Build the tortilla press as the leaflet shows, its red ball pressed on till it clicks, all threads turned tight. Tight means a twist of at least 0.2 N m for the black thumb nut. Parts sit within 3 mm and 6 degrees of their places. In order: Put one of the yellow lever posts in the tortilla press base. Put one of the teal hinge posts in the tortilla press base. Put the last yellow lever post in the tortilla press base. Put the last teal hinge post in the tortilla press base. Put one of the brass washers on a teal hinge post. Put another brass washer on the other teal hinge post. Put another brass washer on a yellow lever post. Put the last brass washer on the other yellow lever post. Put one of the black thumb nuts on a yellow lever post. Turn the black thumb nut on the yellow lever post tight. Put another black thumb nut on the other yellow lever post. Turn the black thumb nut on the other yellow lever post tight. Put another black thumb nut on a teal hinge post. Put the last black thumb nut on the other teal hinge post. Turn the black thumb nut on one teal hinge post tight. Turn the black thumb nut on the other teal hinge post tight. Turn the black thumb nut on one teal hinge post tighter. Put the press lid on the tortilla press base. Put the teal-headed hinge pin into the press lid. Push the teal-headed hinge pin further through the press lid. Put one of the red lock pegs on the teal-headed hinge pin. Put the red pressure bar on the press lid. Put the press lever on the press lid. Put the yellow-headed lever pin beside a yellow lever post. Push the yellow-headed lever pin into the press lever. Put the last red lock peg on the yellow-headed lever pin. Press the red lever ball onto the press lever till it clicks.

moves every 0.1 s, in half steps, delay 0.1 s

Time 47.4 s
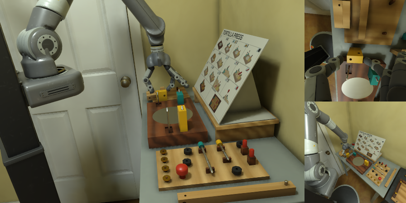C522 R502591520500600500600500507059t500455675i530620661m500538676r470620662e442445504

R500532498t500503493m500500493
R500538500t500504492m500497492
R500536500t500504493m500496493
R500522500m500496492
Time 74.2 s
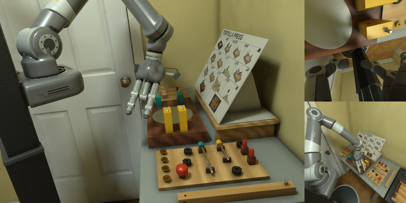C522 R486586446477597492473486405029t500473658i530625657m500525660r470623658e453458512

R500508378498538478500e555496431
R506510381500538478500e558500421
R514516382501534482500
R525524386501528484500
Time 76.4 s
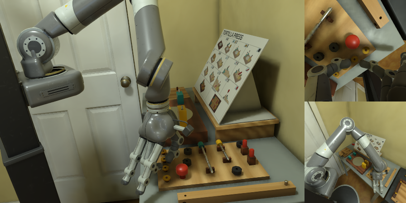C522 R498609392499600500431499427020t500477658i530625657m500520660r470622659e486477467

Rt500503500m500495500
Rt500504499m500495500
Rt500500499i500499501m500498499r500502498
Rt500502498i500496504m500496497r500499501
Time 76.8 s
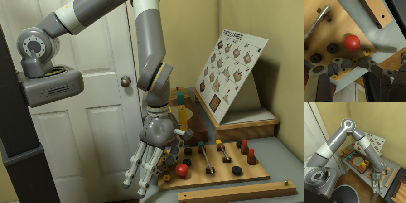C522 R498610392500600499431499427014t500479659i530625657m500516661r470622659e486477466

Ri500493506r500495504
Rt500504498i500492506m500495497r500493505
Ri500492506m500495498r500493505
Rt500503499i500492506r500492506
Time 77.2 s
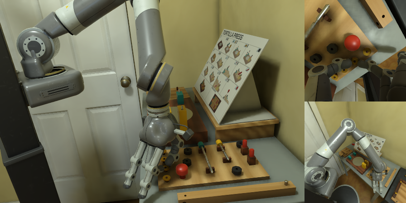C522 R498610392500600500431499427014t500479658i530619662m500516660r470617663e486477466

Ri500492505r500492505
Ri500492505r500492505
Ri500492505r500496503
R500496500i500494504r500495503
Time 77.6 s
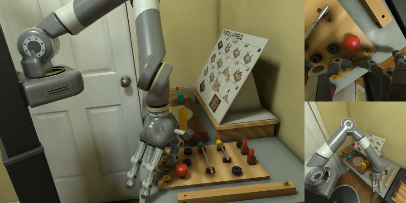C522 R498610392500600499431499427014t500479658i530609668m500516660r470607670e486477466

R500482500i500494504r500496502
R500464504i500495503r500499500
R504442520r500499500
R505426538500498500500r500498501
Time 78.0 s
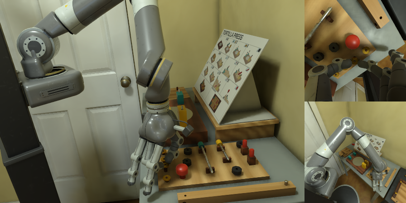C522 R498606392500600499431499427014t500479658i530602673m500516660r470603673e485474468

R511426565500494500500e456452570
R515434589500494500500
R520440601500494502500
R521442603500494502500
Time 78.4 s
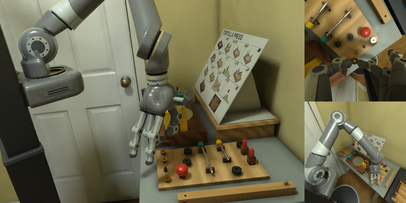C522 R501589408501600499434499425014t500479658i530600674m500516660r470601673e472461487

R519442603502492502500
R519444605502492502500
R521452609500492502500
R521462611500492500500
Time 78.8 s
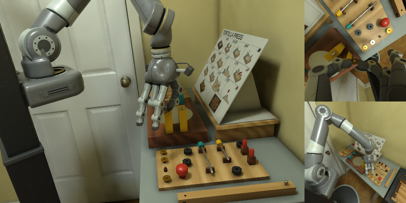C522 R506576431500600499438499422014t500479658i530600674m500516660r470601673e456454503

R524472614502492500500
R522482617502492502500
R524494616502492502500
R524504616502492500500
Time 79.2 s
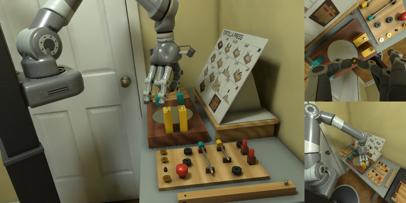C522 R511571456500600499443499418014t500479658i530600674m500516660r470601673e445454515

R522516615502492500500
R521522613502492500500
R522526615502492500500
R521528613502492500500e482538548
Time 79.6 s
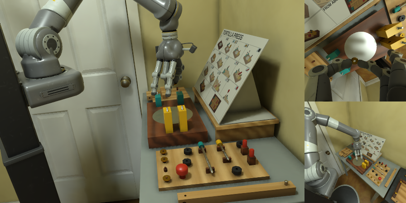C522 R515574479500600499447499415014t500479658i530600674m500516660r470601673e440458523

R519528603500494498500e485538541
R517528589502494498500e491532531
R511530555502496500500
R506532522
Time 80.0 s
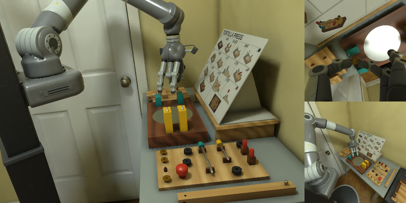C522 R519580502500600499452499412014t500479658i530600674m500516660r470601673e437466532

R502520504
hold
hold
hold
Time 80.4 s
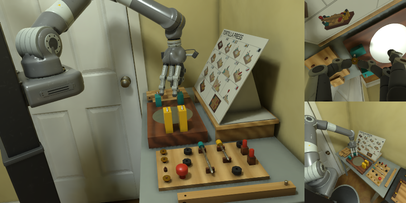C522 R520584505500600500452500412014t500479658i530600674m500516660r470601673e438469533

hold
hold
R500500500
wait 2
R502502498
R504506498
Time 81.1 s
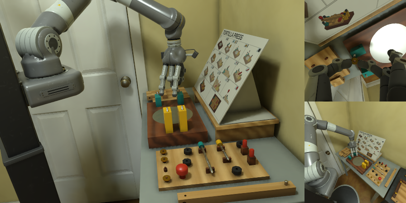C522 R520584505500600500452500412014t500479658i530600674m500516660r470601673e438469533

R504510498
R504510500
R504510500
R502510498
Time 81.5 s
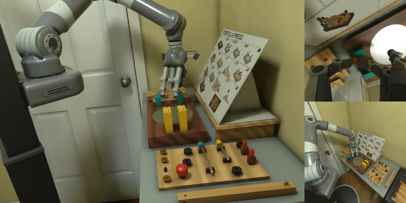C522 R521587504500600500452500412014t500479658i530600674m500516660r470601673e440471534

R500510498
R500508500
R500506500
R500504500
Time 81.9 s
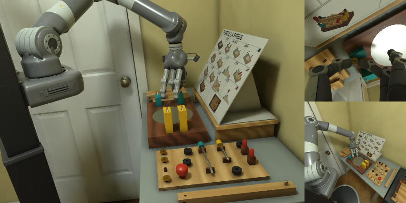C522 R521589504500600500452500412014t500479658i530600674m500516660r470601673e440472534

R500506500
R500506500
R500506500
R500508498
